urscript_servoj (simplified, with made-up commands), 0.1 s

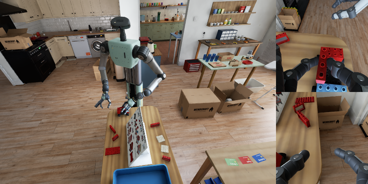R joints -8 30 -45 110 7 -30 107, 461 -37 919, 70 44 -57, 55 -84 3, 47, tips 0 -33 144, 23 102 129, 0 31 146, -23 102 129. L joints -29 30 -3 114 -41 -12 101, 377 144 921, 51 -64 -57, -80 -60 -5, 9, tips 0 16 144, 23 -85 143, 0 -11 146, -23 -85 143. Torso joints 921. Base. Camera 1146 782 1883, -69 -40 -61, -48 88 -3
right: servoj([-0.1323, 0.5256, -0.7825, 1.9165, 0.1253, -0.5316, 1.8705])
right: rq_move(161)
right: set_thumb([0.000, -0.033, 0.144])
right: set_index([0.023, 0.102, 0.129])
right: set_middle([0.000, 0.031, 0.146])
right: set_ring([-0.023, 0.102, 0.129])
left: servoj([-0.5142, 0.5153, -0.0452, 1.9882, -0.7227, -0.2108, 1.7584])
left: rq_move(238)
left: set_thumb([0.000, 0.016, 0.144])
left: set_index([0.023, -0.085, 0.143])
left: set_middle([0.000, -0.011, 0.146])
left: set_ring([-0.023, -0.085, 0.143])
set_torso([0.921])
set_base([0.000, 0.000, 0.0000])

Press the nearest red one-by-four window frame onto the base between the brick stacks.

right: servoj([-0.1316, 0.5256, -0.7820, 1.9160, 0.1244, -0.5314, 1.8715])
right: rq_move(160)
right: set_index([0.023, 0.103, 0.130])
right: set_ring([-0.023, 0.103, 0.130])
left: servoj([-0.5023, 0.5095, -0.0550, 1.9983, -0.7239, -0.2665, 1.7859])
left: rq_move(255)
left: set_thumb([0.000, -0.008, 0.132])
left: set_index([0.023, -0.089, 0.140])
left: set_middle([0.000, 0.027, 0.121])
left: set_ring([-0.023, -0.090, 0.139])
set_base([0.000, 0.000, -0.0001])
